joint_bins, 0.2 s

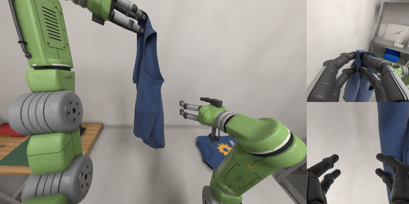R joints 9 0 66 118 152 139 38, 500 -164 561, 93 25 -27, -26 96 0, 79, tips 19 -48 147, 18 47 147, -18 48 147, -18 -48 146. L joints 8 82 60 18 115 -133 119, 559 42 840, 40 -84 -37, -90 -43 0, 0, tips 19 6 148, 18 -9 148, -18 -8 148, -18 8 148. Torso joints 743. Base. Head 0 32. Camera 124 0 812, 85 0 -53, 0 -100 0

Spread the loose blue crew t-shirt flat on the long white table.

128 128 128 128 128 128 128 160 128 128 128 128 128 128 128 128 128 128 128 128 128 128 128 128 128 128 128 0 128 128 128 128 128 128 128 128 128 128 128 128 128 128 128 128 128 128
